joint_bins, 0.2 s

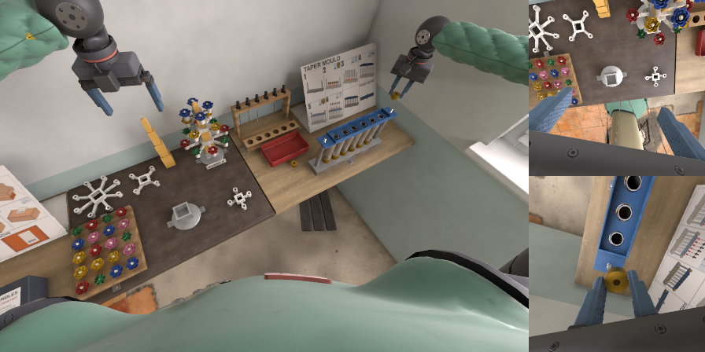R joints 73 68 -84 89 84 -80 -120, 778 -586 280, 0 1 -100, 63 78 0, 29. L joints 74 60 -68 130 -91 101 -111, 587 250 465, 0 0 -100, 0 -100 0, 110. Torso joints 947. Base. Camera 132 -11 840, 52 -6 -85, -12 -99 0

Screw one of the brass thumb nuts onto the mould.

124 128 127 124 126 132 114 0 128 128 128 128 128 128 128 255 128 128 128 128
